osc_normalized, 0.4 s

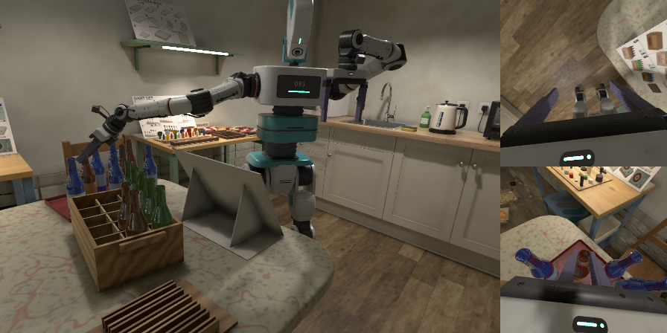R 106 -887 927, -19 -68 -71, -97 26 0, 28. L 439 37 1129, 0 0 -100, 0 -100 0, 128. Base. Camera 1362 -559 1250, -92 27 -28, 27 96 4

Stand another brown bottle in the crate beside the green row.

[0.039, 0.016, 0.331, 0.000, -0.001, 0.042, 1.00, 0.000, 0.000, 0.000, 0.000, 0.000, 0.000, -1.00, 0.000, 0.000, 0.000]
